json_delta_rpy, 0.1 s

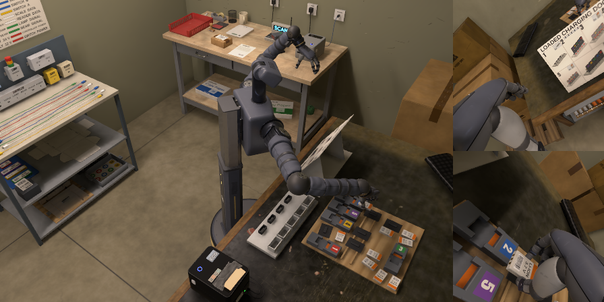R 425 -520 934, 11 -14 -98, 78 62 0, 19, tips 15 23 124, 16 70 125, 6 44 64, -10 43 57, -22 41 52. L 420 250 1255, 0 0 -100, -65 76 0, 96, tips 15 12 123, 21 -106 124, 4 -106 125, -13 -107 122, -28 -104 102. Base. Camera -484 -1531 2362, 17 73 -66, 97 -26 -4

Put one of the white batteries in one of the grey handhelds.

{"right": {"position": {"x": 2.2, "y": 24.6, "z": -1.2}, "grip": 0.04}}
